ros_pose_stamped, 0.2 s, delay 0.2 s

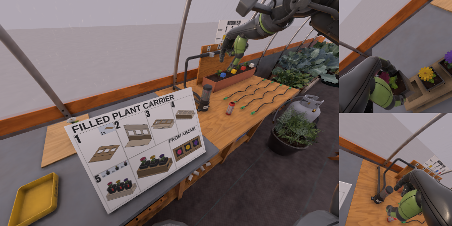R 476 -297 1159, 24 0 -97, 97 0 24, 25, tips 15 20 124, 15 75 125, 6 44 74, -10 40 66, -22 39 60. L 130 681 956, 1 0 -100, -90 -44 -1, 50, tips 15 -14 124, 21 -79 125, 4 -79 125, -13 -79 122, -28 -76 109. Base. Camera 101 -17 1285, 75 -16 -64, -21 -98 0
right_pose: {position: {x: 0.4758, y: -0.2971, z: 1.1587}, orientation: {x: 0.700, y: 0.703, z: 0.085, w: 0.088}}
right_gripper: {position: 0.0245}
right_thumb: {thumb_x: 0.0149, thumb_y: 0.0196, thumb_z: 0.1242}
right_index: {index_x: 0.0150, index_y: 0.0747, index_z: 0.1254}
right_middle: {middle_x: 0.0060, middle_y: 0.0436, middle_z: 0.0743}
right_ring: {ring_x: -0.0100, ring_y: 0.0401, ring_z: 0.0662}
right_little: {little_x: -0.0215, little_y: 0.0393, little_z: 0.0599}
left_pose: {position: {x: 0.1295, y: 0.6809, z: 0.9559}, orientation: {x: -0.849, y: 0.528, z: -0.004, w: 0.002}}
left_gripper: {position: 0.0500}
left_thumb: {thumb_x: 0.0148, thumb_y: -0.0143, thumb_z: 0.1244}
left_index: {index_x: 0.0207, index_y: -0.0794, index_z: 0.1254}
left_middle: {middle_x: 0.0043, middle_y: -0.0792, middle_z: 0.1255}
left_ring: {ring_x: -0.0126, ring_y: -0.0788, ring_z: 0.1217}
left_little: {little_x: -0.0280, little_y: -0.0757, little_z: 0.1088}
base: {forward: 0.0000, left: 0.0000, turn_left: 0.000}

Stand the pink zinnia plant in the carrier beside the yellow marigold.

right_pose: {position: {x: 0.4769, y: -0.2972, z: 1.1577}, orientation: {x: 0.701, y: 0.703, z: 0.084, w: 0.088}}
right_gripper: {position: 0.0247}
right_thumb: {thumb_x: 0.0147, thumb_y: 0.0196, thumb_z: 0.1236}
right_index: {index_x: 0.0149, index_y: 0.0740, index_z: 0.1254}
right_middle: {middle_x: 0.0059, middle_y: 0.0436, middle_z: 0.0742}
right_little: {little_x: -0.0211, little_y: 0.0394, little_z: 0.0592}
left_pose: {position: {x: 0.1304, y: 0.6809, z: 0.9366}, orientation: {x: -0.849, y: 0.529, z: -0.003, w: 0.002}}
left_gripper: {position: 0.0348}
left_thumb: {thumb_x: 0.0164, thumb_y: -0.0458, thumb_z: 0.1169}
left_index: {index_x: 0.0207, index_y: -0.0624, index_z: 0.1224}
left_middle: {middle_x: 0.0047, middle_y: -0.0689, middle_z: 0.1233}
left_ring: {ring_x: -0.0117, ring_y: -0.0745, ring_z: 0.1208}
left_little: {little_x: -0.0280, little_y: -0.0755, little_z: 0.1088}
base: {forward: -0.0001, left: 0.0002, turn_left: 0.000}
